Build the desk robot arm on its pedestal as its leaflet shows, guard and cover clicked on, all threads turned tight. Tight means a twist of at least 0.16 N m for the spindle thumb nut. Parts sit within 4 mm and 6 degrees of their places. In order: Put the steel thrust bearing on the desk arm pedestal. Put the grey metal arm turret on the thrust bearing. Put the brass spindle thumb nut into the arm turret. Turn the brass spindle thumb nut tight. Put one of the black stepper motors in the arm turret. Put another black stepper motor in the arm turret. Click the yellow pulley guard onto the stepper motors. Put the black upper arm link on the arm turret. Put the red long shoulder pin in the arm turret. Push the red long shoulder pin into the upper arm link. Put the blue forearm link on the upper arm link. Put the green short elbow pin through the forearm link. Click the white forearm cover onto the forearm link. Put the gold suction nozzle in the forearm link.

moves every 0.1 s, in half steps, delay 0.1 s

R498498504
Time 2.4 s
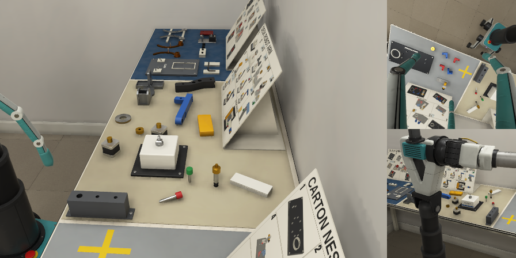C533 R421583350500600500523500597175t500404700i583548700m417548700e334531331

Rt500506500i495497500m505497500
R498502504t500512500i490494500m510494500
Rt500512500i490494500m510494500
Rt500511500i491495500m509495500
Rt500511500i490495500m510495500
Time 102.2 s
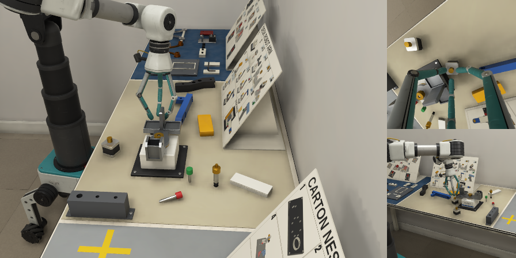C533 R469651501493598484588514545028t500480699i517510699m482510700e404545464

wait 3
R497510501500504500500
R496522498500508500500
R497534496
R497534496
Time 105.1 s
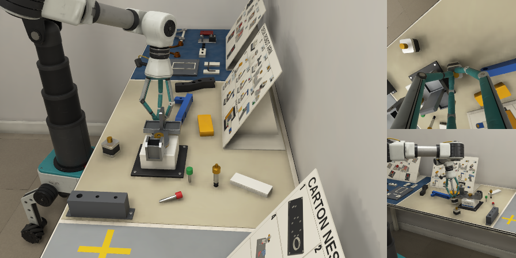C533 R469653501492599485589514543005t500495699i512506701m493503699e404546464

Rm500502500
hold
hold
R497496501
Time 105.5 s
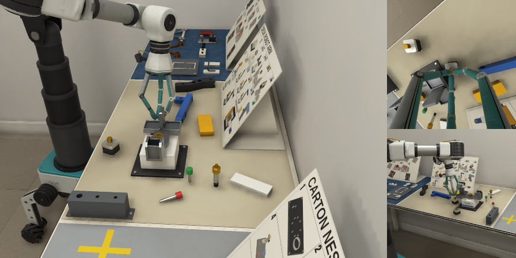C533 R469651501492599485589514543007t500491700i511505702m493504699e404546464

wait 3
R499500502t500498500i499500498m498501500
R499504502t500492500i504503498m493504500
R499514497500494500500t500489500i507505498m490506500
R496524494502488501500e496502498
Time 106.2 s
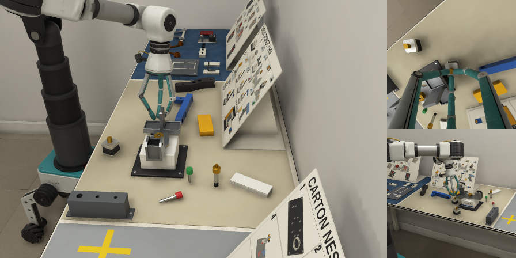C533 R469652501492599485589514543019t500484700i514508700m487507699e404546464

R496530494e496506498
R495530496
R496524498i501500500
R498516499
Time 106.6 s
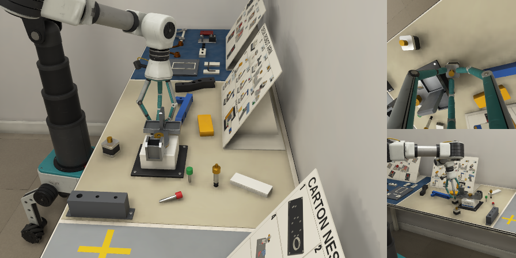C533 R469657499492599485587514547028t500480700i517510699m483510699e404547464

hold
hold
Ri500501501
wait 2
Rt500509500i492496501m508495501
Ri493497502
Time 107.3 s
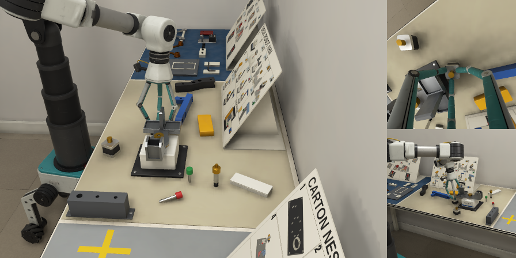C533 R469658499493599485587514547024t500482700i516509699m484509699e404548464

Rt500509500m509495500
Rt500506499
Rt500510499m508496498
Rt500512498m511494497
Rt500513497m514492495
Rt500514495m515491494
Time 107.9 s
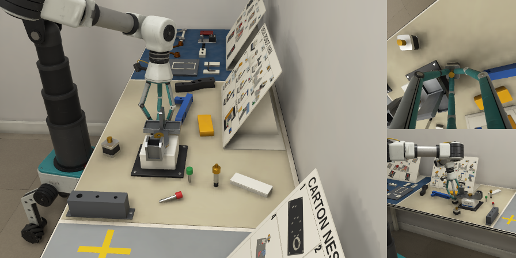C533 R469658499493599485587514547012t500490701i512508701m490507701e404548464

Rm514490494
Rt500512495m513489494
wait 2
R500492504
R499480506
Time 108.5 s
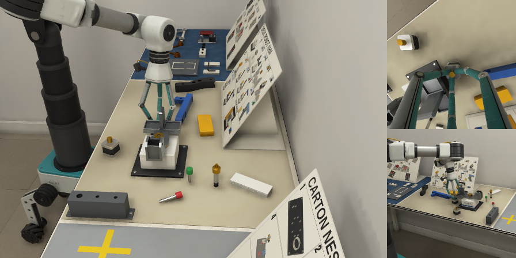C533 R469658499493599485587513547012t500490700i512508701m490507701e404548464

R500468509
R500462509t500500499m503496498
R501464507t500496501
R500472504m499502500
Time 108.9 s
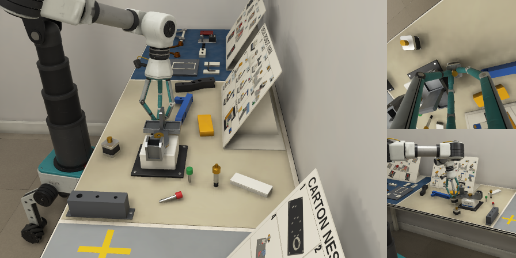C533 R469655500492599485587514547009t500494699i517511703m494502699e404546464

Ri496498500m500503501
R498492504
Rm499501500
hold
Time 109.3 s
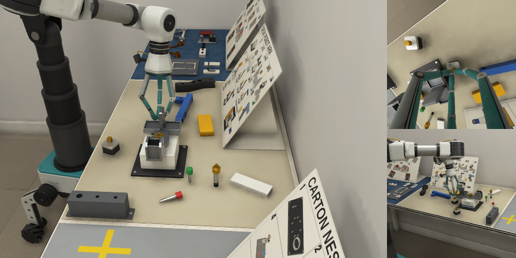C533 R469651500492599485587514547007t500491700i510507702m493505700e404545464

hold
hold
R499500502t500495500i502500497m496502500
R499504502502498501500t500490500i507503497m491505500
R501514503506494505500t500490500i508504498m491505500
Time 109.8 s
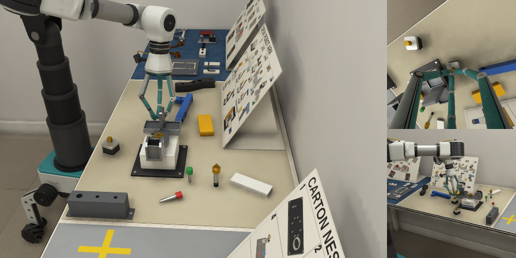C533 R469651500492599485587514547011t500488700i511506700m490506699e404545464

R503522504509490509500
R501528503507490508500
R497530501505494504500t500499500
R496526500
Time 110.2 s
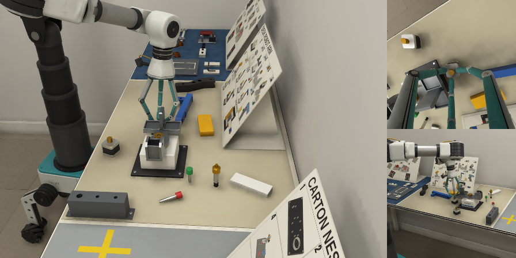C533 R469656501489599489584515552028t500480700i518510699m483510699e405547465

R496516500
R497508501
hold
hold
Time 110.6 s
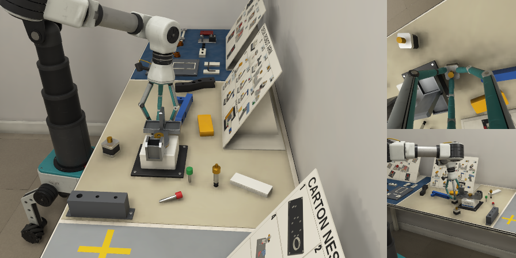C533 R469658501489599490584515553028t500480700i518510699m483510699e405548465

R497500501
hold
Ri500501501
Rt500509500i493496501m508495500
Ri493497502m508495501
Rt500509500m508495500
Rt500507500m506497500
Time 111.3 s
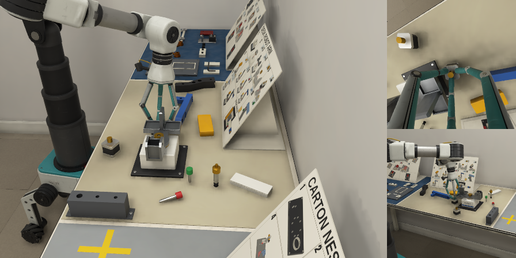C533 R469658501489599490584515553016t500486700i513507700m488507700e405548465

Rt500511499m509495498
Rt500512497m512493497
Rt500515495m513491495
Rt500515494m514489494
Rm513488494
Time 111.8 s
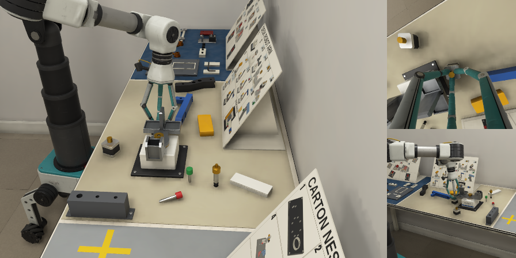C533 R469658500489599490584515553012t500490701i512508701m490508701e405548465

hold
hold
R500490504
R501480507
R503468508e501480498
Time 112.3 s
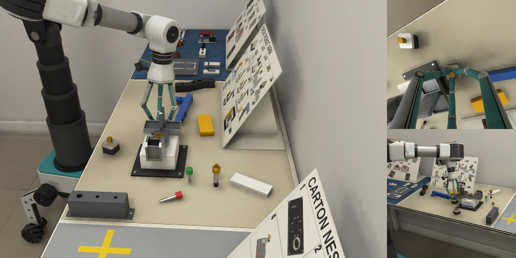C533 R469658500489599490584515553012t500491700i513508701m491508701e405548465

R503462508t500499500i495497499m503496498
R502464505t500494502m500501500
R500474504t500495501i495498500m500502500
Rm500502500
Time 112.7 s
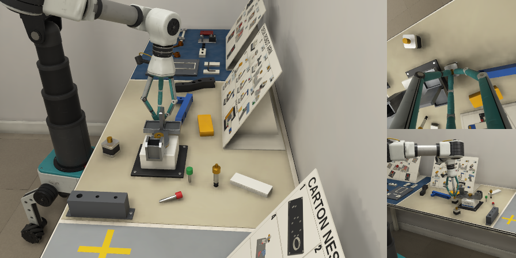C533 R470652501489599490584515553006t500491700i510507701m493503699e405545465

hold
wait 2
R499496502503502499500t500495500i502500497m495503500
R497496501504504495500t500490500i507503497m491506500
R496498500509506491500i507503498
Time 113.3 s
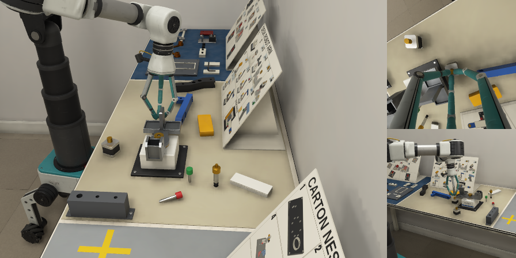C533 R470651501489599490584514552010t500488699i510506700m490505699e404544464

R496498500510508487500
R496498500510510487500
R496496500510510487500
R496496500510508489500
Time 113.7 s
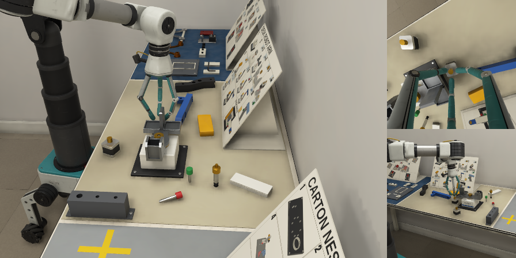C533 R470652501495600496587506549025t500481699i516509699m484510699e399545461

R497498501506506492500
R497498501
R499498502501502498500
hold
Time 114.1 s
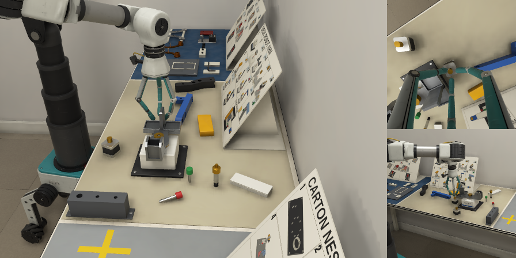C533 R470652501499600500589501546025t500481699i516509699m484510699e396545459

hold
hold
R498498504
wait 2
R497510501
R497522501
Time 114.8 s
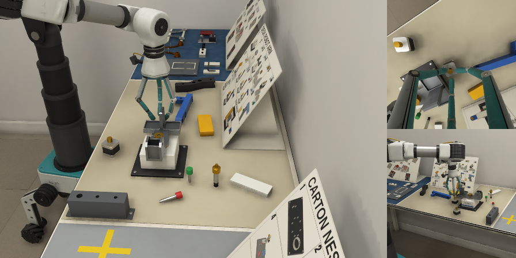C533 R470652501500600500589500546025t500481699i516509699m484510699e396545459

R496532498
R498532499501500498500
R499526497
R498518499
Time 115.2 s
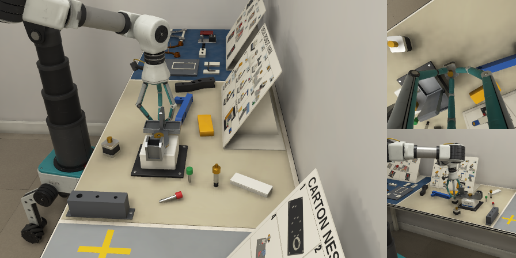C533 R470657501500600500589500546025t500481699i516509699m484510699e396548460

hold
hold
hold
Rt500508500i492495500m508495500
hold
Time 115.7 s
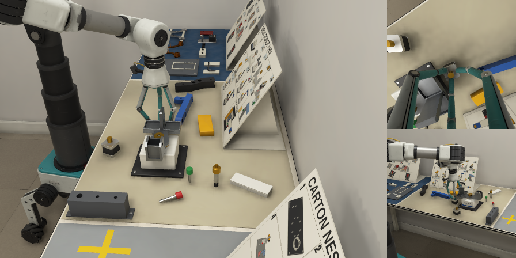C533 R470659501500600501589500546022t500483699i515509699m485509699e396549460

Rt500508500i492496500
Rt500508500m507496499
Rt500509500i495497500m510493499
Rt500510499i493496499m510493498
Rt500513496i491495497m511491496
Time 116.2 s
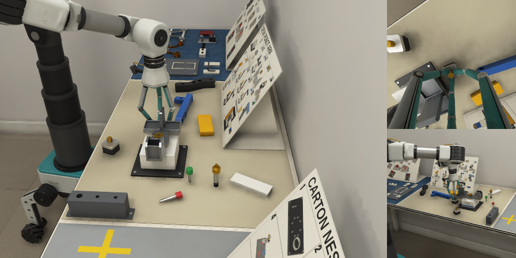C533 R470658500500600500589500546012t500488701i510506701m489507701e396549460

Rt500515494i489493495m513489494
Rm513488494
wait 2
R498488504
R499476506
R498464508
R500460509
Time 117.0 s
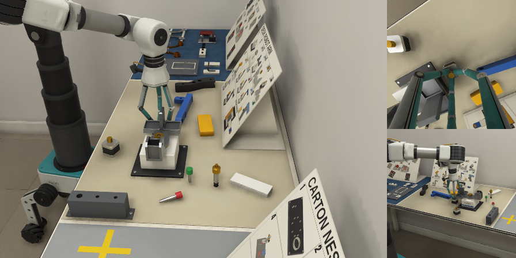C533 R470658501500600501589500546011t500489701i509506701m489507702e396548460

R498464508
R499472506e500486500
Re500490500
hold
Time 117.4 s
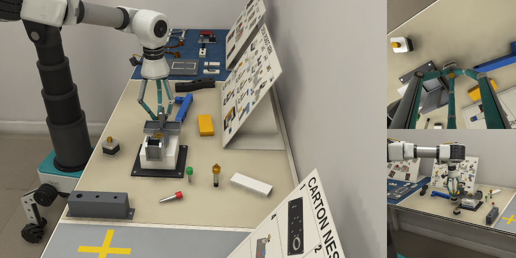C533 R470652502500600501589500546011t500489701i509506701m489507702e395545459

hold
hold
hold
R507480503500512500500
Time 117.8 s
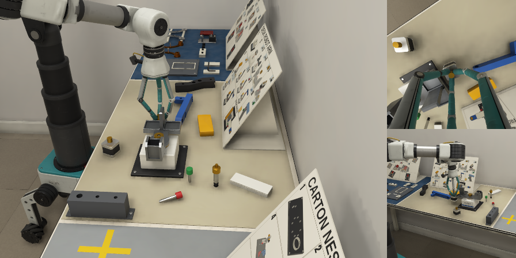C533 R470652502500600501589500546011t500489701i509506701m489507702e395545459

R521466503501526503500
R542448504501544503500
R559440506502560505500
R567434503501572507500e548478525
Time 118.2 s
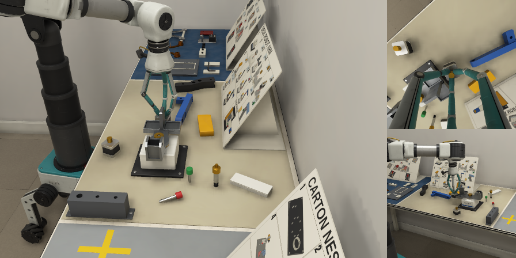C533 R476645502499600501597501526011t500489701i509506701m489507702e399544461

R567434499501580507500e549478528
R557438487501582507500e538476522
R542442476501584507500e528480516
R524450463500584509500e511482505
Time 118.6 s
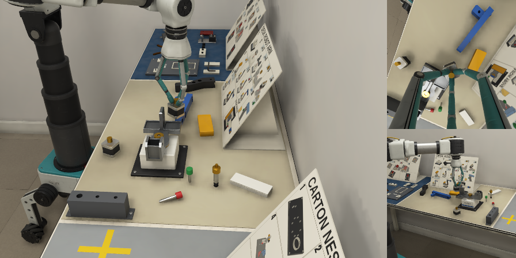C533 R486635500495600504598505479011t500489701i509506701m489507702e406539465

R509456453498584510500e496486498
R492464443498584510500e483486490
R479476437498582510500
R470498442498574510500
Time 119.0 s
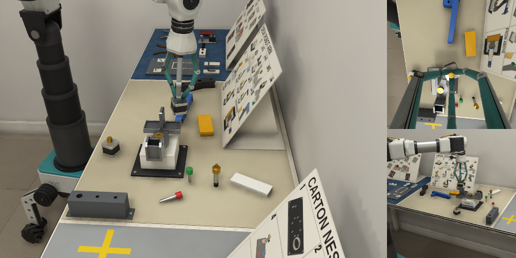C533 R486629491492599506575510435011t500489701i509506701m489507702e404537464

R471514453496562509500
R482524474497540505500
R489524490
R496516500
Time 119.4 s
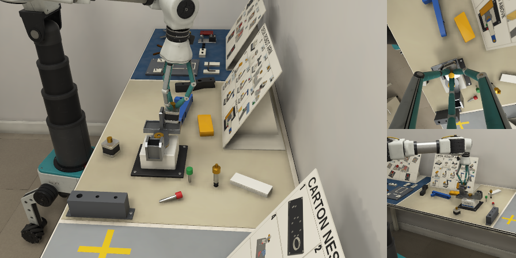C533 R482633485490599508554512416011t500489701i509506701m489507702e401539462

hold
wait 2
R498494504500500500500
hold
hold
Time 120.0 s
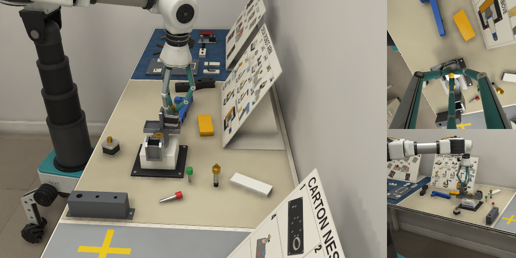C533 R482634485490599508553512416011t500489701i509506701m489507702e401539462

hold
R501498503499502502500
R502502505500502504500
R500510504
R499514502
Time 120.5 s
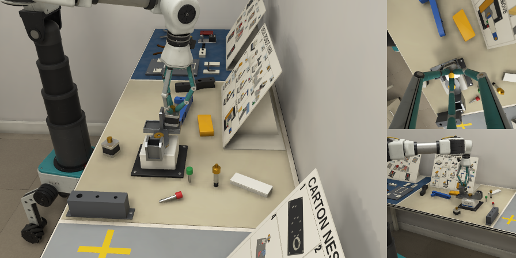C533 R482635485488599508552513416011t500489701i509506701m489507702e403540463

R501510498
R504502497499500497500
R502498501492500494500
R495500506487500490500
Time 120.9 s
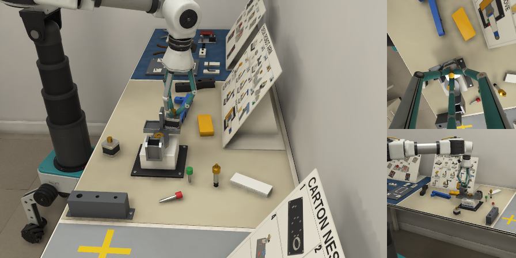C533 R483637484489599507552512416011t500489701i509506701m489507702e403541463

R490500513483500485500
R486500516483500485500e478492485
R489502515488500488500
R492504512
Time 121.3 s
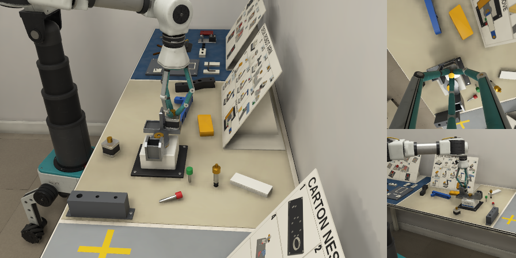C533 R482638486497600498553500415011t500489701i509506701m489507702e400540461

hold
hold
R496498503
hold
hold
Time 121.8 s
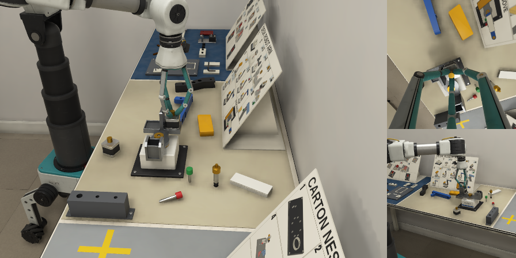C533 R482639486498600497553499415011t500489701i509506701m489507702e399540461

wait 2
Rt500493499i509505500m491505500
Rt500495498i508504499m492505499
Rt500495498i508504499
Rt500491500i504502500m495503500
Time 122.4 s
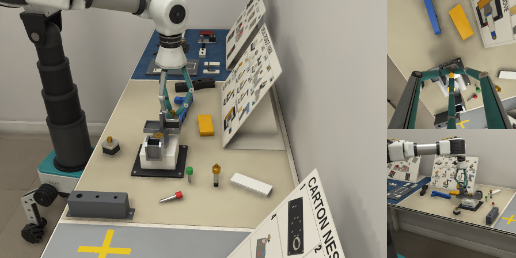C533 R482639486498600497553499415024t500484699i516509700m483511701e399540461

Rt500494501i501501500m499500500
Rt500497501m500499499
Rt500502500i499499500
R498498504
hold
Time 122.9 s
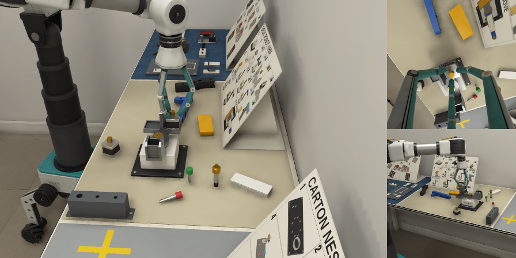C533 R482639486498600497553499415029t500480699i517510700m481511700e399540461

hold
R498482504
R495466502
R471456500498498499500
R441460499500490500500
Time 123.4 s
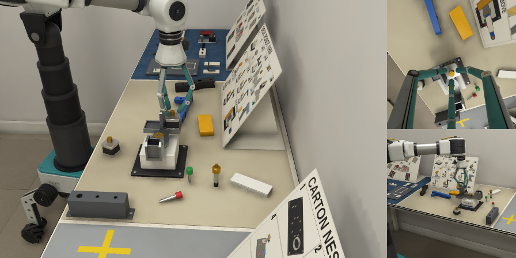C533 R481635486498600497553499415029t500480699i517510700m481511700e397538460

R409474497502474501500
R388490498503456499500
R380510496504448500500e394502463
R378530495504446500500
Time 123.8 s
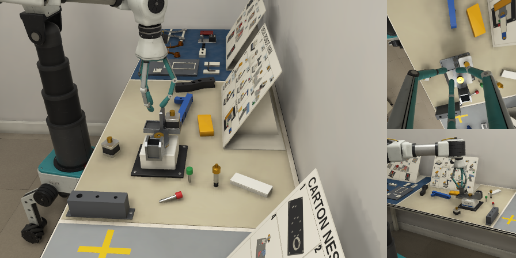C533 R464633485499600498569499428029t500480699i517510700m481511700e382538453

R383544491504452500500
R388554489503460499500
R399554485502470501500
R409552486502478501500
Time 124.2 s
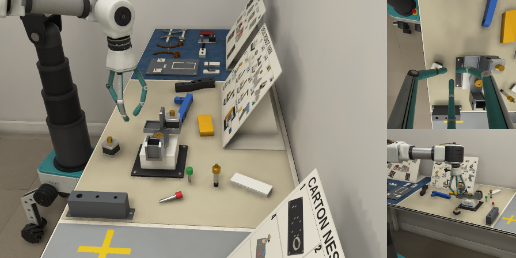C533 R445642483500600500585500447029t500480699i517510700m481511700e364541450

R427542485
R442536488500494500500
R461530493
R481526498
